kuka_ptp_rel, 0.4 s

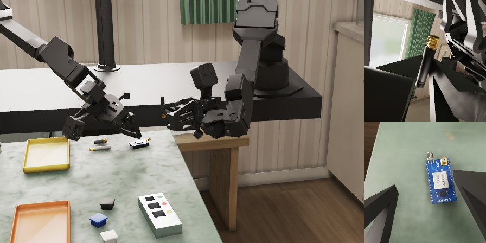R joints 50 50 63 41 55 93, 362 64 832, -23 57 -79, 90 43 5, 52. L joints 21 57 64 72 113 -126, 411 143 911, -76 -65 -5, 65 -76 1, 7. Camera 1590 52 1331, -93 10 -36, 11 99 -1

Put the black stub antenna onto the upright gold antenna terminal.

R: PTP_REL {A1 0.00, A2 0.62, A3 -0.60, A4 0.19, A5 -0.03, A6 0.00}
R: GRIP(49.5)
L: PTP_REL {A1 -0.06, A2 0.31, A3 0.34, A4 1.10, A5 0.56, A6 -0.27}
L: GRIP(3.0)
